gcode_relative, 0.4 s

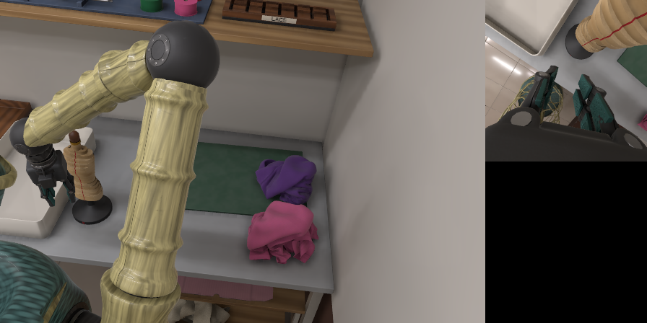R 487 118 211, 16 0 -99, 40 -91 6, 40. Base. Camera -204 -415 1058, 74 6 -67, 15 -99 8

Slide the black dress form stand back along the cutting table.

G91 G1 X9.9 Y1.5 Z-98.8 A-8.3 B0.4 C43.1 S40.1
